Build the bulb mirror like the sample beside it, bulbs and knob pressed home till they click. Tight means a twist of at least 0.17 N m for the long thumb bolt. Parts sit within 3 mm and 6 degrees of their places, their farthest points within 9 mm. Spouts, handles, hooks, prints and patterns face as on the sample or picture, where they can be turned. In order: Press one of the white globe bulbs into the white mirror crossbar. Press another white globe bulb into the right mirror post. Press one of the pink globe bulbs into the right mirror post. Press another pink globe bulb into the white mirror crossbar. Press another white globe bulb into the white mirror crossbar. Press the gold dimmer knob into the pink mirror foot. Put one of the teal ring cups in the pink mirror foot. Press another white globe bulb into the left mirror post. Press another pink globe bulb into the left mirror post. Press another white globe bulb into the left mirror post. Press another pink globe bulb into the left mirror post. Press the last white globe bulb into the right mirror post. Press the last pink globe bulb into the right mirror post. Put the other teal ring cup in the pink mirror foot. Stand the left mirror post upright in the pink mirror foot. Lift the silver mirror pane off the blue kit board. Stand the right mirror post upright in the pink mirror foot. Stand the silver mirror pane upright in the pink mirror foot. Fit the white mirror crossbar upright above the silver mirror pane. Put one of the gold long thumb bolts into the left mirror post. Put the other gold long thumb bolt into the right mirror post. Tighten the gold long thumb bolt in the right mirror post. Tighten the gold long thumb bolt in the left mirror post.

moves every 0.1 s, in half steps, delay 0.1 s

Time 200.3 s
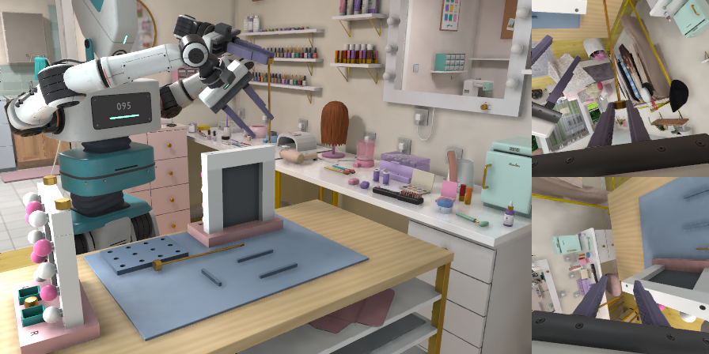C515 R500545548557570543429568483054e390517509 L505500564590526465540483590023e480499651

L500486494474490500500e484480494
L498508496485494500500e494492496
R500500500 L499512498e499498498
hold
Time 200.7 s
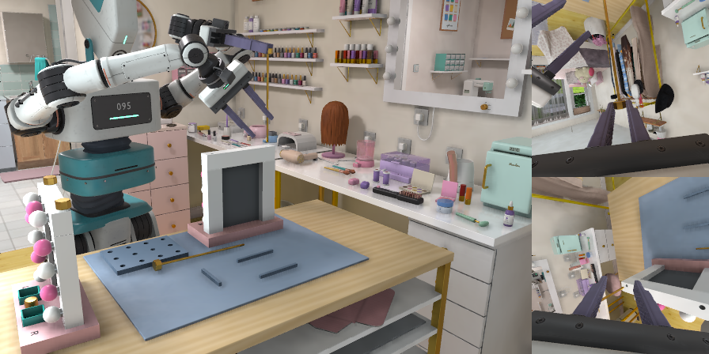C515 R500545548557570543429568483054e390517509 L505497562592521467534500594023e478497650

hold
hold
L499504503
L499508503
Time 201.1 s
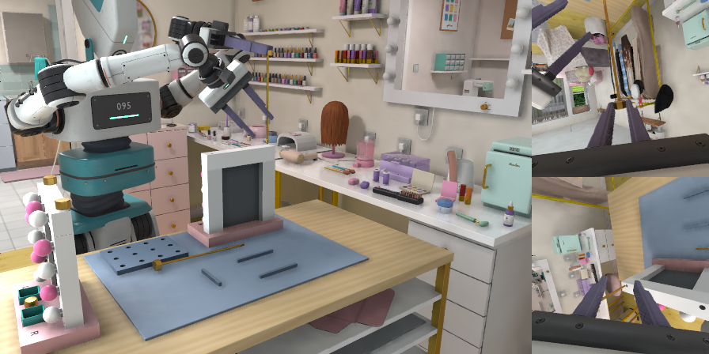C515 R500545548557570543429568483054e390517509 L505498563592521467534500594023e478497650

L498508501
L500508500
L500508500
L500508500
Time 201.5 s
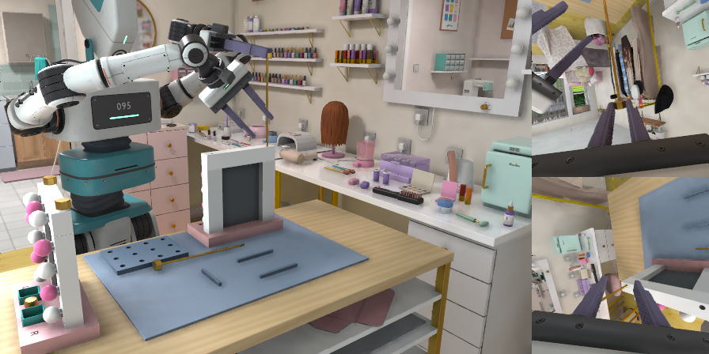C515 R500545548557570543429568483054e390517509 L505500563592520467534500594023e479497650

hold
hold
hold
L500520500
L500542500e502502504
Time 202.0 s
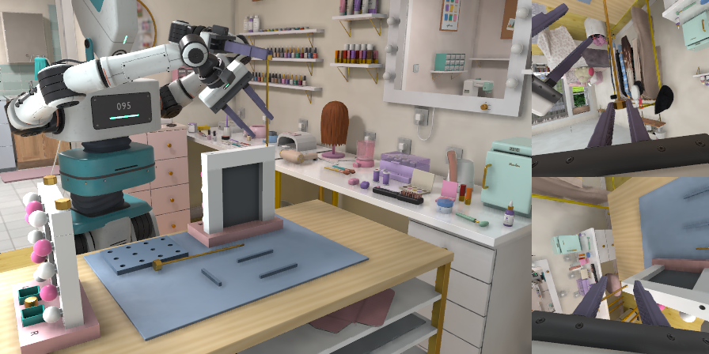C515 R500545548557570543429568483054e390517509 L505501563592521467534500594023e479498650

L501556502e496496506
L499560503
L500564500
R500500500 L502568499503498501500e507510491
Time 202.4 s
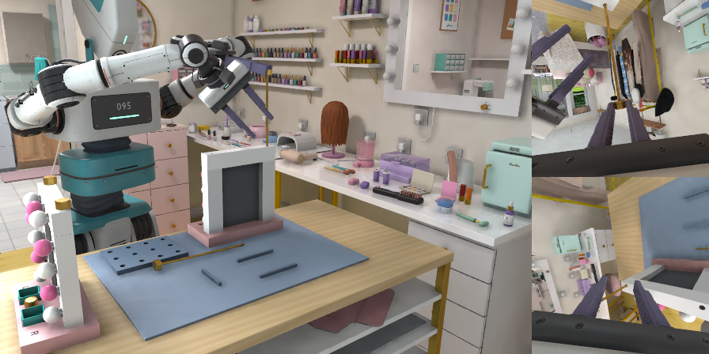C515 R500545548557570543429568483054e390517509 L505512563592520467534500594023e480499651

L500566500e499498492
L498562501e502506490
L498564501e506510489
L500566500e500502485
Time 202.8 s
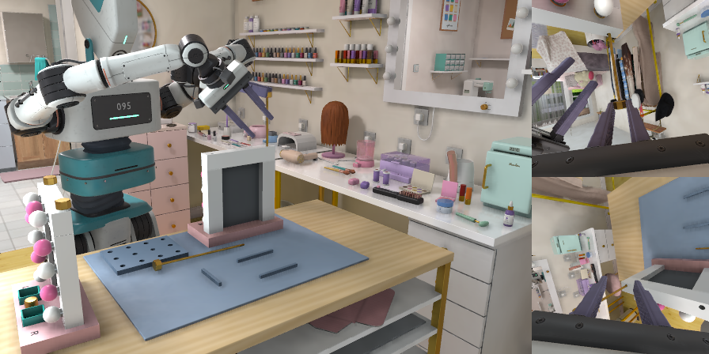C515 R500545548557570543429568483054e390517509 L505529563592520467533499594023e481502648

L500566500e501504482
L499566498e502504480
L500564500e498502475
L500562500e503510477
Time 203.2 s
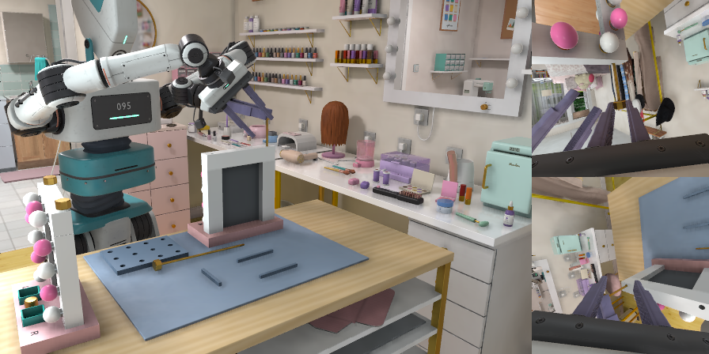C515 R500545548557570543429568483054e390517509 L505542563592520467533499594023e481502644

L500556500e508522477
L500548500e510522483
L498536501e508516488
L498524501e504512490
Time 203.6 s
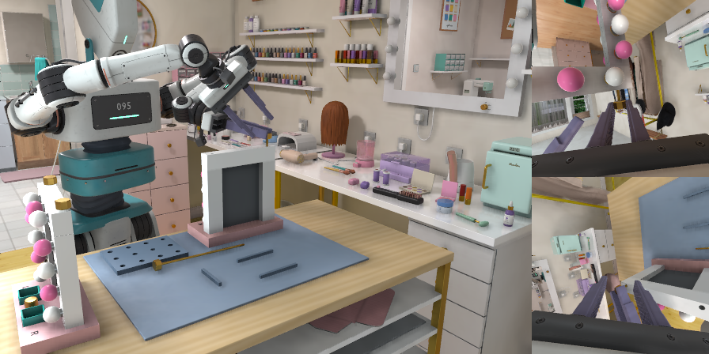C515 R500546548557570543429568483054e390517509 L505554563592521467533499594023e482506639

L500512500e503504497
hold
hold
hold
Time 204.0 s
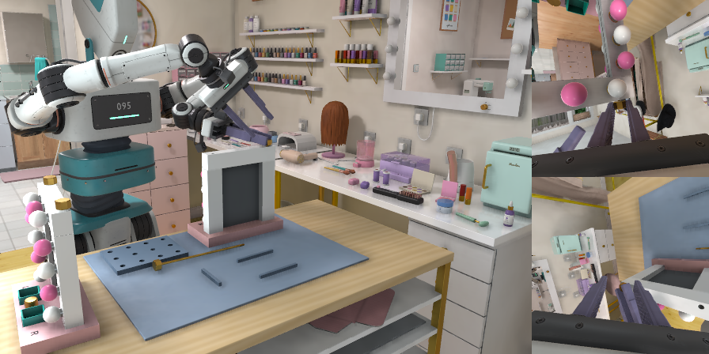C515 R500545548557570543429568483054e390517509 L505558563592521468533499594023e483508637

L500500500500500500510
hold
hold
hold
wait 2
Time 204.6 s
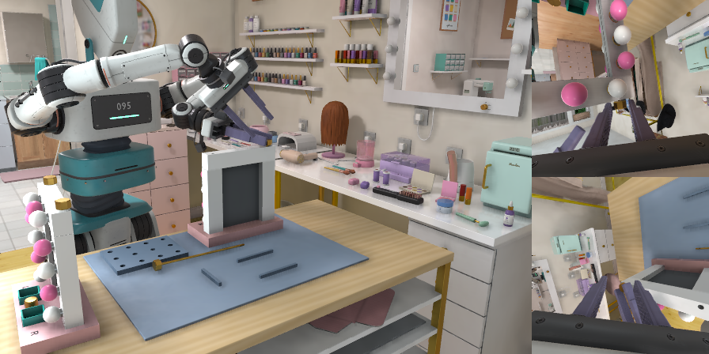C515 R500545548557570543429568483054e390517508 L505558563592521467533499594033e483508637

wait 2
R482510482499510507484 L502476504498498505500
R459522459499520513500 L505456511495494513500
R436530440500530520500 L510472528489486526500
R424540427498538527500 L516500543482476540500e510502554
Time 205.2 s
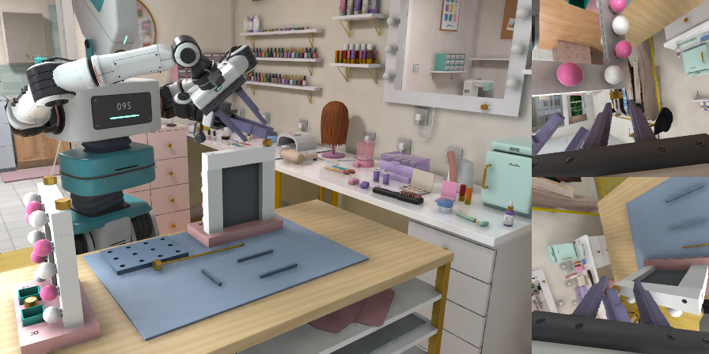C515 R494549542556574537423563491054e386516505 L506552565592527470530505595033e483506641

R420548423498540531500 L520516552479472548500e509510559
R418554423498540531500 L518518553478472550500e511518563
R420562427498542531500 L516518550478470552500e510520561
R424570432498542531500 L515522546478470552500e506520556
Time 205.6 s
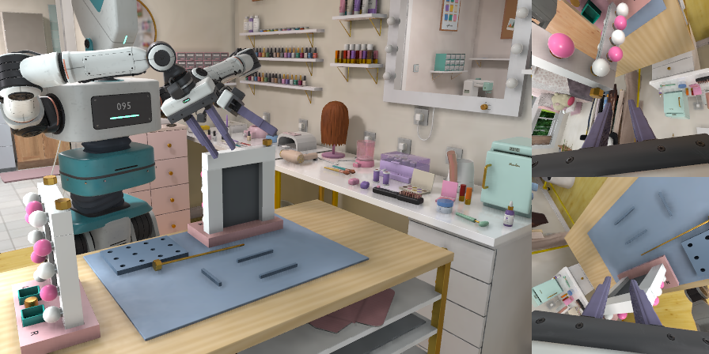C515 R475560525547586520412544517038e372512498 L510555576581556482503526597033e485508655

R431580438498542531500 L511532543479470550500
R435588443498542531500e488498496 L508538540479472550500
R438592445498542531500e497502497 L506542536478472550500
R440592449497540529500e503510497 L506542534478470550500
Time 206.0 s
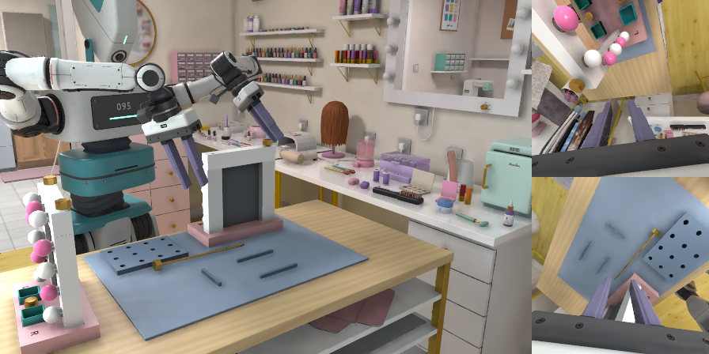C515 R458581510527596505416521549038e365511496 L513563587552584487465535587033e487516669

R441594451497540529500e509516496 L505542533479472550500
R441590453497538529500e514522496 L504540531481474547500
R447580457497534525500e514520498 L505532528481474543500
R455568465498530520500 L504528524483478537500
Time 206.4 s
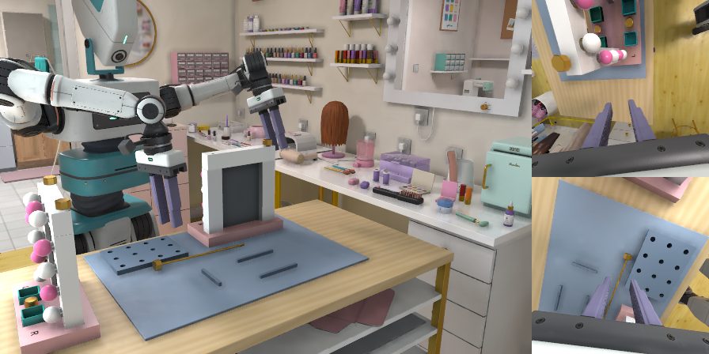C515 R445601500507600499431506572038e367516495 L514572593522596481436528571033e487523679

R465552473498524516500 L503522518488484529500
R474538478499518513500 L503514512491488521500
R486522488499510507500 L500508506496494510500
R497506497 L499502503499498503500
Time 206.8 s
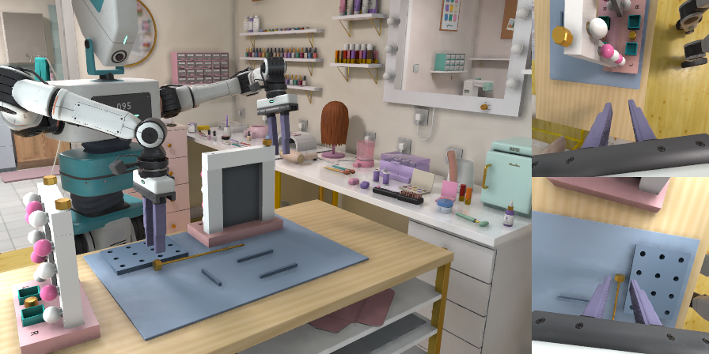C515 R439610496497600498441500581038e369519494 L514575596507597476425521563033e487527682

hold
L500500500
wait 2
L500502500
hold
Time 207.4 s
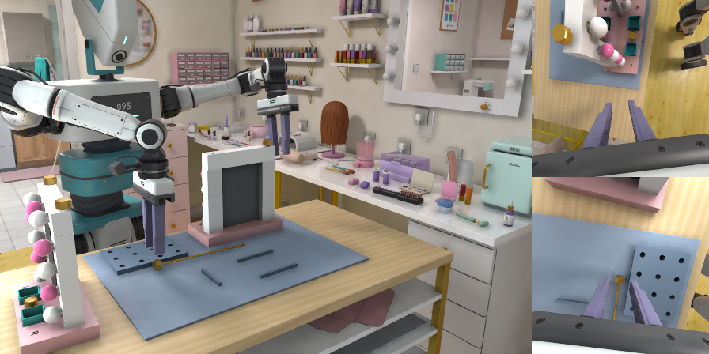C515 R439610496497600497441500581038e369519494 L514575596507597476425521563033e487527682

hold
hold
R500520500501500502500
R500538500
R499544498
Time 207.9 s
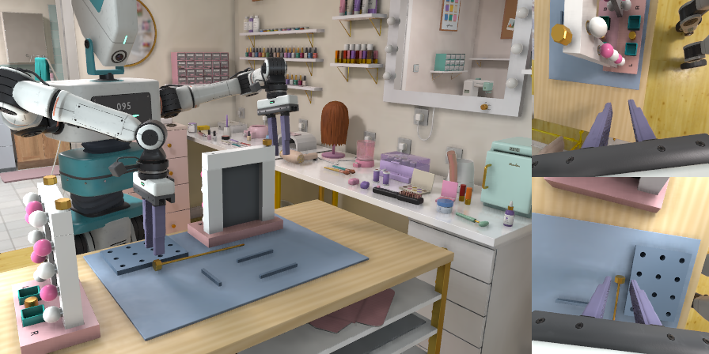C515 R439613496496600498441499581038e371521494 L514576596507597476425521563033e487527682

R497542499
R497534499
R500524500
R500518500500500500461
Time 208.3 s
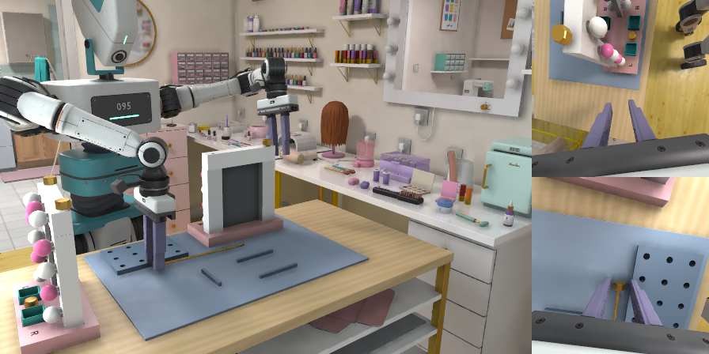C515 R438619496496600498441499581039e371524494 L514575597507597476425521563033e487527682

hold
hold
R505518491497500497500
hold
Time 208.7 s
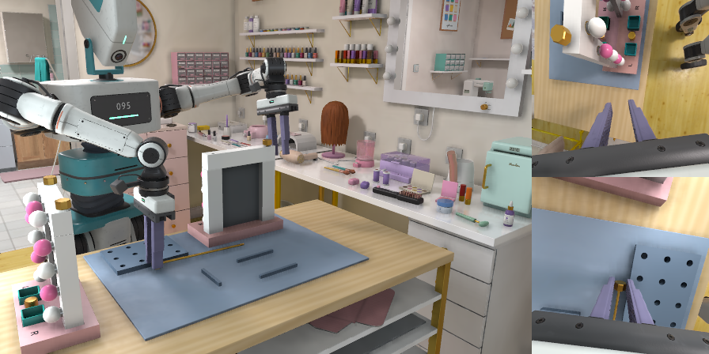C515 R438620497496600499441498581024e372525494 L514575597507597476425521563033e487527682

R503516492
hold
hold
R504490494 L484488483498506494500
R505460496499504498500 L466476464496512486500
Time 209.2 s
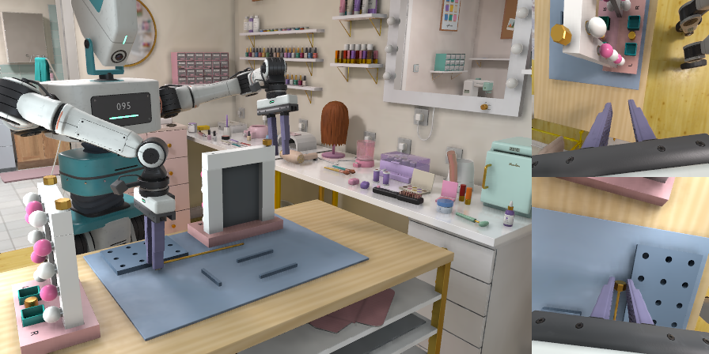C515 R439619496496600498441499581023e371524494 L513575595509596475427523564033e487527682

R508426508506518493500 L445462451493516479500
R513410521511532489500e470458500 L431450444492520475500
R517418525515544485500e464462498 L427446439491522473500
R520432526518552482500e458474493 L427448433490524472500
